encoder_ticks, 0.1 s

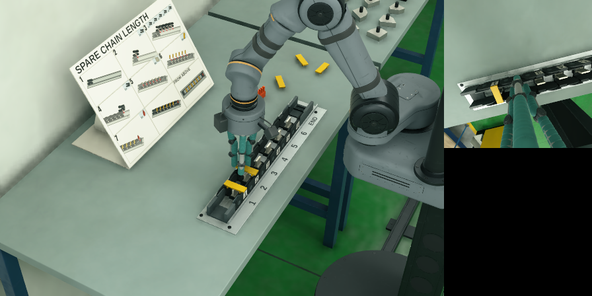R joints -74 54 22 126 -10 36 -18, 383 251 52, 2 0 -100, 49 -87 1, 21. Torso joints 716. Base. Camera -219 1397 1272, 37 -65 -67, -87 -49 0
1204,2665,2298,3484,1935,2456,1846,21,716,0,0,2048

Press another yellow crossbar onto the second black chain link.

1202,2668,2314,3487,1941,2433,1851,12,716,0,0,2048
